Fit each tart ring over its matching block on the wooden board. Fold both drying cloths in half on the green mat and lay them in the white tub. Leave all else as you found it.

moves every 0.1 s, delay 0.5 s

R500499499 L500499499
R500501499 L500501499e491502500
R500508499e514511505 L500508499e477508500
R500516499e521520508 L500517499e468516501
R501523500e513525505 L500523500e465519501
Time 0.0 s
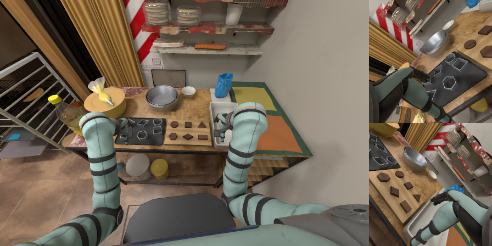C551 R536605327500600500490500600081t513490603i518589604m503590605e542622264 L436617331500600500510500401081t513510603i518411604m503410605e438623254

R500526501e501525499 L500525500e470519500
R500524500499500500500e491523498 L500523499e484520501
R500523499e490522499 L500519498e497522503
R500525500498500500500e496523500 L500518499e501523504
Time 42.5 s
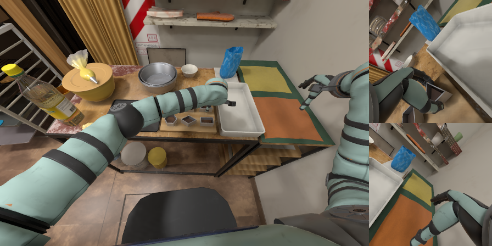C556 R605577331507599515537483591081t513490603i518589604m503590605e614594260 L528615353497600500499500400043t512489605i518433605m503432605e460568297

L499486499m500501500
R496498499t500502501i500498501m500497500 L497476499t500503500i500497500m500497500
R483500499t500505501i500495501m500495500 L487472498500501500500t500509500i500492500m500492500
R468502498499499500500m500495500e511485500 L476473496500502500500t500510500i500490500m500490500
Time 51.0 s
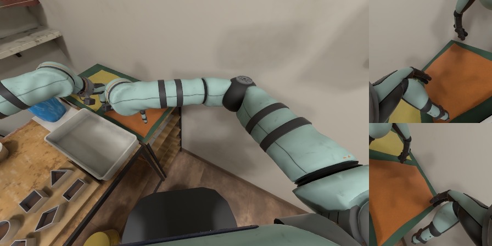C556 R465599330500600499516501599076t513495604i518583605m503583605e536557311 L425599344500600500461500408075t513504605i518417606m503417605e373550262

R493514521501512500500 L490513545501500501500
R499524525501510498500 L497523543502500503500
R506532525501506496500 L506532536503499504500
R509531520501502497500 L509531525504499503500
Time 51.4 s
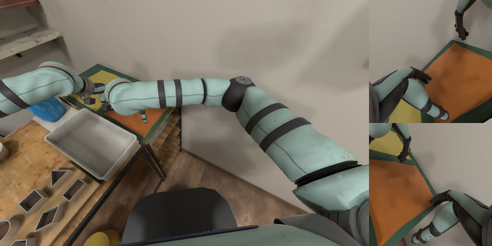C556 R464600332500600499518501598076t513495604i518583605m503583605e535558311 L424600346500600500461500408075t513504605i518417606m503417605e374550264

R508525513501500498500 L509525514503500503500
R505520505 L505520506
R503516501 L502516501
R501508499 L501508499
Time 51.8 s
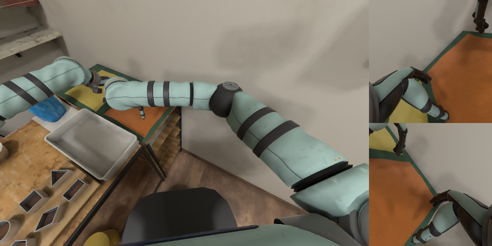C556 R462607341502600499534500594076t513495604i518583605m503583605e528560307 L421607364499600500461500408075t513504605i518417606m503417605e383557275

hold
hold
hold
R502500499 L501500499
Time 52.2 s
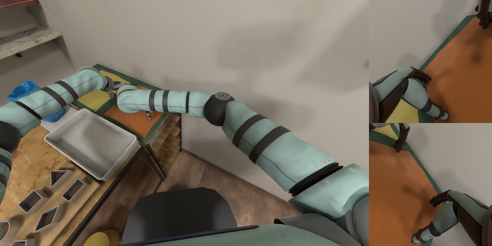C556 R464620347506600499536499593076t513495604i518583605m503583605e525566305 L423620372495600503461501408075t513504605i518417606m503417605e390565281

Rt500502500i500496500m500497500 L501500499501500500500t500498500i500502500m500503500
R501500499t500508500i500490500m500492500 Lt500492500i500508500m500508500
Rt500512500i500487500m500488500 Lt500488500i500511500m500512500
Rt500513500i500487500m500488500 Lt500487500i500511500m500512500
Rt500506500i500487500m500488500 Lt500487500i500511500m500512500
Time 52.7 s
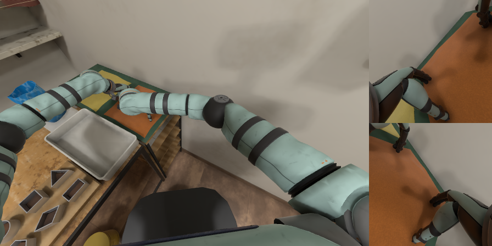C556 R464622348506600499536498593075t513496605i518583605m503583605e525567305 L423622372495600503461501408075t513505605i518417606m503417605e391566282

Rt501499500i500488500m500488500 Lt501500500i500511500m500512500
Ri500488500m500488500 Li500511500m500512500
Ri500501500m500488500 Li500511500m500512500
Rt501510500i500496499m500500499 Lt501491500i500503499m500500499
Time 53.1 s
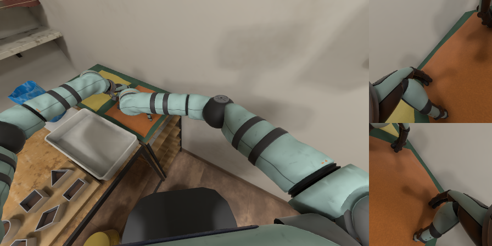C556 R464622348506600499536499593059t512501604i518571605m504573605e525568305 L423622373495600504461502408059t512499604i518426606m503428605e391566282

Rt501524498i499487497m500498498 Lt501476498i500511498m500502498
Rt502536495i499479495m500495497 Lt502464493i500520495m500506496
Rt503537492i499480494m500491497 Lt503463491i500519495m500509497
Rt503528491i500484495m500489497 Lt503473491i499516495m500511497
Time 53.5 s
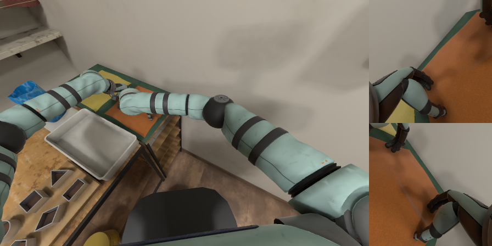C556 R464622348506600500536498593050t512500604i518565606m504560605e525567305 L423622373495600504461502408049t512498604i518432606m504441605e391566282

Rt499490503i501509504m500503502 Lt501486495i499511497m500510499
Rt498490504i501509504m500505503 Lt501488496i499511497m500509499
Rt500504500i500500501m500501501 Lt502486495i500513496m501508499
Rt502519493i499489496m500493498 Lt502486494i500514495m501508498
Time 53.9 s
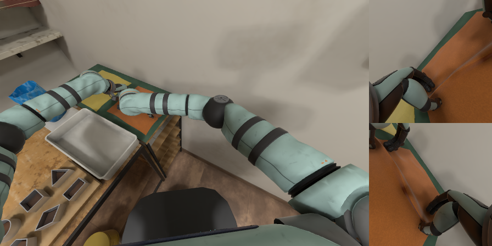C556 R464622348506600500536498593016t513524603i517550602m504554603e525568305 L423622373495600504461502408013t514473602i518448603m503447603e391566282

Rt503525489i499484494m500490497 Lt501490496i500512496m500507499
Ri499487495 Lt500495499i500509498m500505500
Rt501515493i500489496 Lt500499500i501506499m500504500
Rt501510496i500491497m500498500 L501500498t499500501i501505499
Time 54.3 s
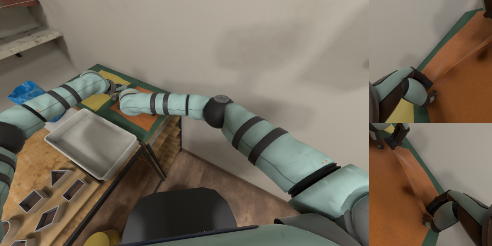C556 R464622348506600500536498593012t513528603i518552604m503554604e525568305 L423622372495600504461502408000t514464600i516452603m503456602e391566282

Rt500505499i500494499m500499501 Lt499501501i500504499
Rt500502500i499496499m500500501 Lt499503502i500502500m500502500
Rt499500501i500497500 Lt499503501i500501500
Rt499499501i500498500m500500501
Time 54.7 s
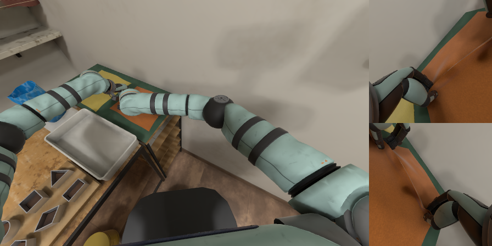C556 R464622348506600500536498593000t514536601i517548603m503546602e525568305 L423622373495600504461502408000t514465601i517453604m503458604e391566282

Rt499498501i500499500m500501501
Rt499498501 Lt499502501
R501500499t500498501 Li500500501
Rt500497501i500501501
Rt500498501 Lt499501500
Rt500503499i500497499m500498499 L500500499t500495499i500504499m500504499
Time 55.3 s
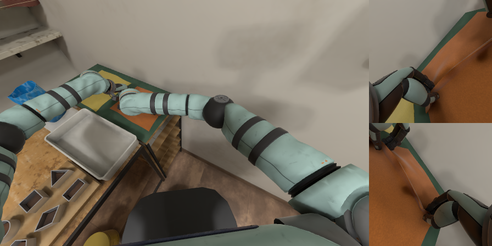C556 R464622348506600500536498593000t513534603i518547604m503547605e525567305 L423622373495600504461502408000t514469603i518454604m504459605e391566282

R501499499t501510496i500493497m501496498 Lt500488496i499508497m500506498
Rt502515494i499490496m501494498 Lt501483493i499512494m501507496
Lt501483493i499511495m501507496
L500499498
Ri500490496
R502494499 L501494499
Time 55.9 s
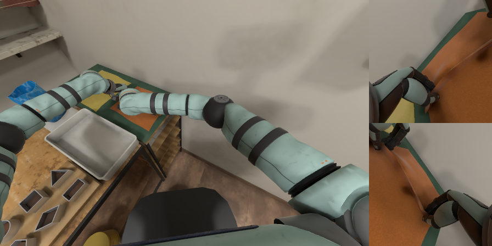C556 R464622348506600500536498593001t513533603i518547605m503547605e525567305 L423622373495600504461502408000t514470604i518455605m503460605e391566282

R502487499 L501488499
R501484498t501514494m500495498 L501484499
R501484498 L501483499
R501489499 L502488498
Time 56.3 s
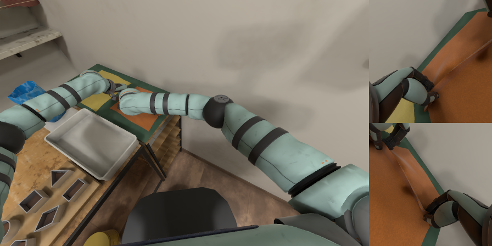C556 R464622348506600500536498593000t513535603i517546604m504546605e525567305 L423622372495600504461502408000t514468603i517456605m504461605e391566282

R502495499
hold
L501498500
hold
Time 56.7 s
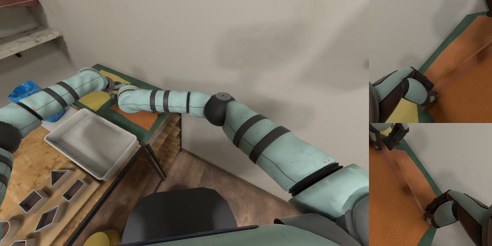C556 R464617348506600500536498593000t514535603i519546604m504545605e526565305 L423617372495600504461502408000t514468603i517456605m504461605e390563281

Ri498490496
L501498498
hold
R502498498i499489496
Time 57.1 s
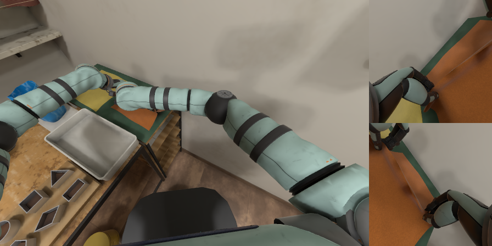C556 R464616348506600500536498593000t514535603i519546604m504545605e526565306 L423616372495600504461502408000t514468603i517456605m504461605e389563281

Rt502515494
R502499499
Rm500495498
hold
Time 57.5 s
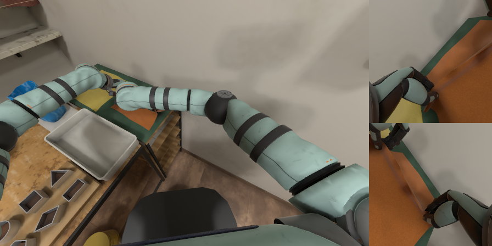C556 R464616348506600500536498593000t513535603i517546605m504545605e526565306 L423616372495600504461502408000t514468603i517456605m504461605e389563281

Ri500488495
R502495500 L501495500
R504489504500499500500 L503489503
R506483509500498501500t502516493m501495497 L505483508499499500500
R508478515500497502500 L507477514499499499500
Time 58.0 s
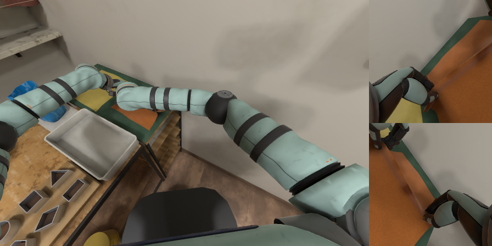C556 R465616348506600500536498593000t513535603i516546605m503544605e526565306 L423616372495600504461502408000t514468603i517456605m504461605e389563281

R510474520500496502500 L509474518499499498500
R510472521500495502500 L510473520
R510472521500495502500 L509472520499498499500
R510473522500495502500 L509472519499498499500
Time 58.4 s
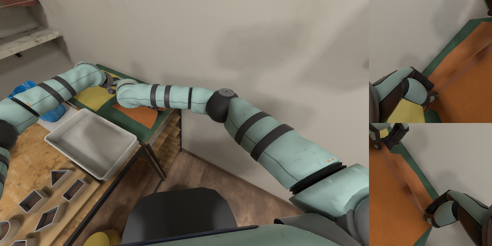C556 R466613349506600500535498594000t513535603i517546605m503544605e527564306 L424613374495600504461502408000t514468603i517456605m504461605e390562282

R510474520501496502500 L509473518500499499500
R509477517501497502500 L508476515500499499500
R506483512500497502500 L507482510
R504491505 L504491504500499500500
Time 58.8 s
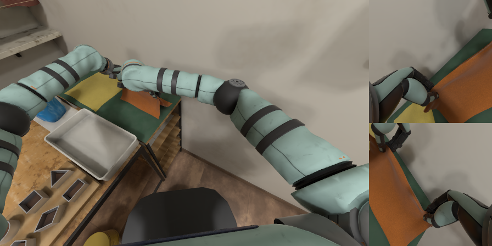C556 R469602359503600500528500596000t513535603i517546605m504545605e531558309 L427602382498600502463501407000t514468603i517456605m504461605e397558289

hold
L500498498
hold
hold
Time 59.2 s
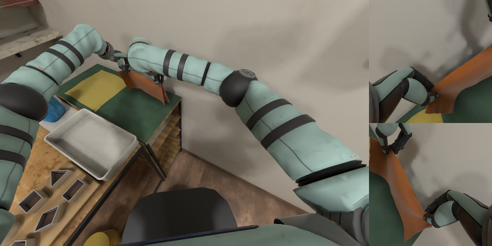C556 R472592368500600500523500597000t513535603i517546605m504545605e534553311 L431592390500600500464500407000t514468603i517456605m504461605e408552296

hold
hold
hold
hold
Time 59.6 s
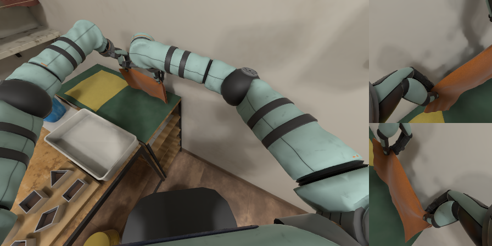C556 R473591368500600500522500598000t513535603i517546605m504545605e535552311 L431591391500600500465500406000t514468603i517456605m504461605e412551297

hold
hold
hold
hold
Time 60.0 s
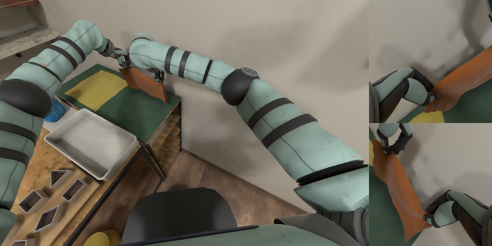C556 R473591368500600500522500598000t513535603i517546605m504545605e535552311 L431591391500600500465500406000t514468603i517456605m504461605e411551297

hold
hold
R497505490 L497504490
R492511481 L492511481
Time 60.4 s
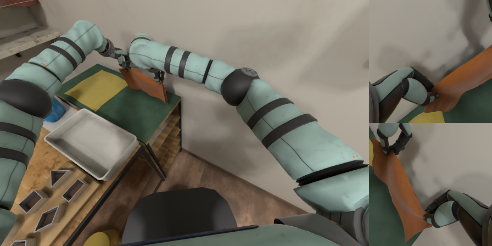C556 R473591368500600500522500598000t513535603i517546605m504545605e535552311 L431591391500600500465500406000t514468603i517456605m504461605e411551297

R488515476 L489515475e469509483
R487517474e494508497 L487517472
R488518473 L487518472
R488518473 L488518473
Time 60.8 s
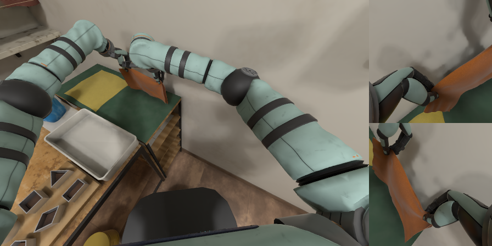C556 R472591368500600500522500598000t513535603i517546605m504545605e535552311 L431591391500600500465500406000t514468603i517456605m504461605e411551297

R488519473 L488519473
R488518474 L488518473
R488518473 L488518473
R488518473 L487519473
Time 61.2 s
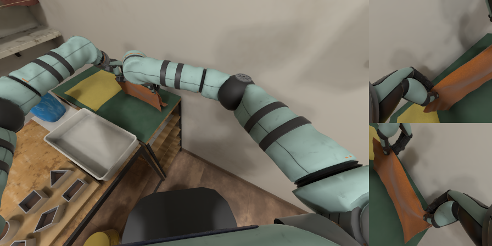C556 R467599358500600500522500598000t513535603i517546605m504545605e534556311 L425599380499600500465500406000t514468603i517456605m504461605e397554289

R488518473 L487519473
R488518474 L488518474
R489516476 L489515476
R491512480t502515493i500489495 L491512480t501485494
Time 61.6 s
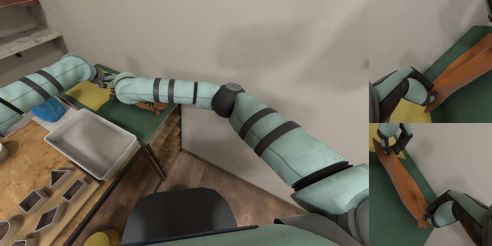C556 R460609345500600500522500598000t513535603i517546605m504545605e529562308 L418609367499600500465500406000t514467603i517456605m504461605e384558277

R496506488t501507497i500496498m500501499 L495507488t500493497i500503498m500499499
R499500495t500491501i501509501m500512501 L499501495t499508501i501489501m499484501
R501498498t500479502i500518501m500520501 L501498498t499518501i501480501m499473502
R501497498t500477501i500520500m500519500 L501497498t499521501i501479500m500478500
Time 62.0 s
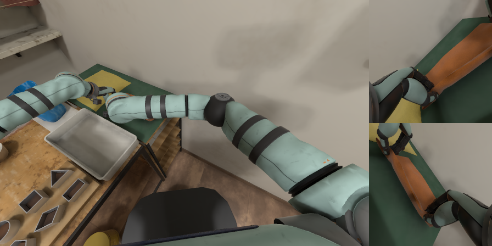C556 R454618334500600500522500598000t513535603i517546605m504545605e524567304 L412618356500600500465500406000t514467603i517456605m504461605e377561267

Rt500485501i500512500m500511500 L500496498t500514501i500487500m500487499
R500496497t500494500 L500495497t500506500i500495500
R499491496501500498500e494488501 L500491496502500501500
R499486495501500496500e490479501 L500486496503500503500
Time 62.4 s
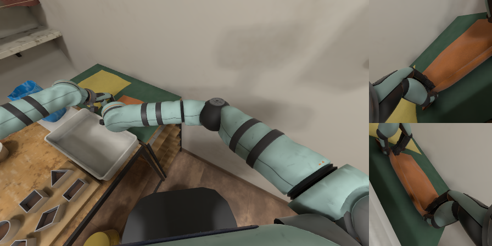C556 R452620331500600500522500598006t513532603i517550605m504551605e522568303 L411620353500600500465500406006t513470603i517451605m504452606e376561265

R499483495501500496500e490477500 L500483495503500503500
R499483495500500496500e490478498 L499483495502500503500
R500489497e493487498 L500490496501500502500
L501496498
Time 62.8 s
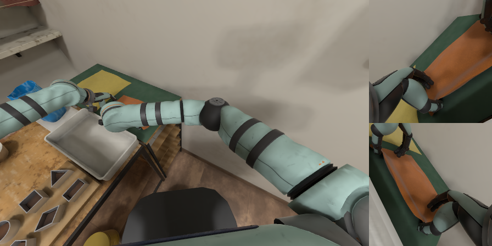C556 R452619330500600500522500598040t513513605i518566606m504566605e522568303 L410619353500600500465500406040t513487605i518434606m503434605e375560264

hold
hold
hold
R501498498
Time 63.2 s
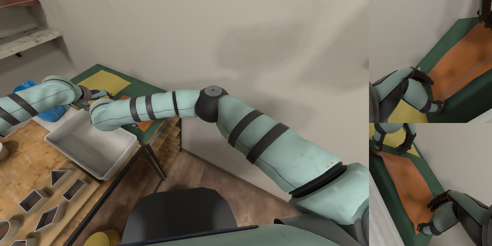C556 R451613329506600501522498598040t513513605i518566606m504566605e518558303 L410613351495600504465502406040t513487604i518434606m503434605e373557262

L502497499
hold
hold
hold
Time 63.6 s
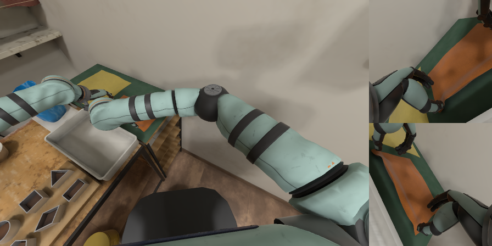C556 R451613329506600501522498598040t513513605i518566606m504566605e518557303 L410613351495600504465502406040t513487604i518434606m503434605e373556262

R499505497501502500500e493499496 L501505500500503500500
R497512495501505500500e487498492 L502512501500505500500
R497513496500504500500e489502492 L501514501500504500500
R498512497500502500500 L501513500
R501511498 L502512499
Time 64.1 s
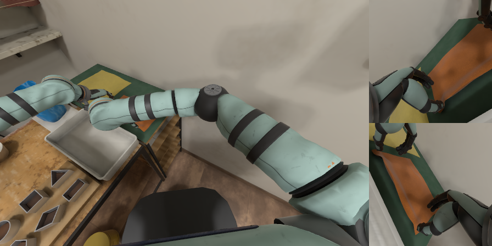C556 R451613329506600501522498598040t513513605i518566606m504566605e518557303 L410612351495600504465502406040t513487604i518434606m503434605e373556262

R502510499 L502510499
R502505499 L501505499
L501500499
hold
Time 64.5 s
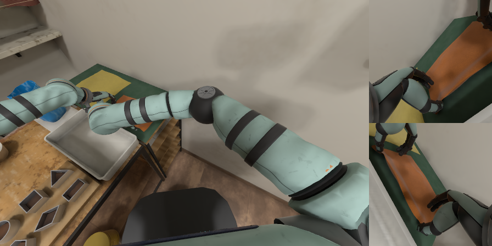C556 R450617328507600501526497596040t513513605i518566606m504566605e514557301 L410617352495600504460502408040t513487604i518434606m503434605e374559263

Rt499505500i500496500m500497500 Lt500497500i500503500m500503500
Rt500510500i500491500m500491500 Lt500491500i500509500m500508500
Rt500512500i500487500m500488500 Lt500488500i500513500m500512500
Rt500507499i500496499m500498499 Lt500496500i500506500m500503500
